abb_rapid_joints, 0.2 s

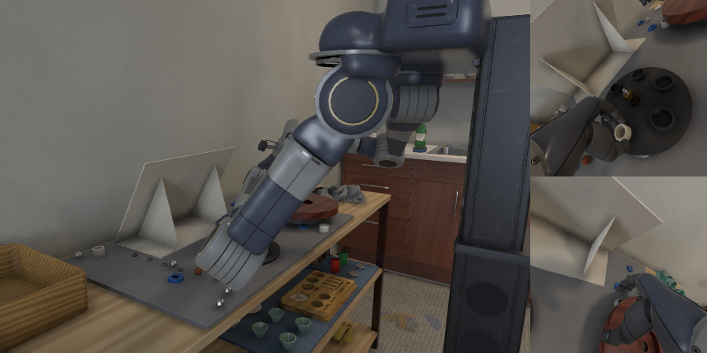R joints 63 60 -81 90 34 -71 46, 560 -341 139, 0 0 -100, 94 -34 0, 74, tips 15 2 125, 23 91 125, 6 92 125, -10 40 66, -21 39 60. L joints 22 36 -83 93 10 -70 47, 460 -33 51, 0 0 -100, -94 34 -1, 24, tips 15 -26 124, 24 -65 125, 6 -65 125, -10 -42 56, -22 -42 51. Torso joints 651. Base. Camera -110 762 455, 51 -84 -20, -85 -52 1
T_ROB_R: MoveAbsJ [62.6,59.6,-81.0,90.5,33.5,-71.0,45.7], vmax, fine, tool0;
T_ROB_R: g_MoveTo 74.2;
T_ROB_R: Set_thumb [15.1,2.5,124.9];
T_ROB_R: Set_index [23.3,91.4,124.9];
T_ROB_R: Set_middle [6.5,91.9,125.4];
T_ROB_R: Set_ring [-9.7,40.4,66.1];
T_ROB_R: Set_little [-21.1,39.3,59.7];
T_ROB_L: MoveAbsJ [21.7,36.5,-82.7,92.7,9.8,-69.7,47.4], vmax, fine, tool0;
T_ROB_L: g_MoveTo 23.7;
T_ROB_L: Set_thumb [15.2,-26.2,123.8];
T_ROB_L: Set_index [23.5,-65.1,124.9];
T_ROB_L: Set_middle [6.4,-64.7,124.7];
T_ROB_L: Set_ring [-10.4,-42.0,55.9];
T_ROB_L: Set_little [-21.9,-41.6,50.6];
Set_torso [650.6];
Set_base [0.0,0.0,0.0];

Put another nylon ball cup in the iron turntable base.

T_ROB_R: MoveAbsJ [64.9,58.1,-81.2,91.8,29.1,-72.1,49.6], vmax, fine, tool0;
T_ROB_R: g_MoveTo 70.1;
T_ROB_R: Set_thumb [15.1,4.9,124.9];
T_ROB_R: Set_index [23.3,87.9,125.9];
T_ROB_R: Set_middle [6.5,89.4,125.4];
T_ROB_R: Set_ring [-9.7,40.4,66.4];
T_ROB_R: Set_little [-20.5,38.9,59.7];
T_ROB_L: MoveAbsJ [21.5,36.5,-82.7,92.6,9.9,-69.9,47.4], vmax, fine, tool0;
T_ROB_L: g_MoveTo 8.7;
T_ROB_L: Set_thumb [15.2,-31.7,123.3];
T_ROB_L: Set_index [23.5,-62.6,124.4];
T_ROB_L: Set_middle [6.4,-62.2,124.2];
T_ROB_L: Set_ring [-10.6,-42.3,55.8];
T_ROB_L: Set_little [-21.1,-40.8,51.0];
Set_base [-0.1,0.1,0.0];
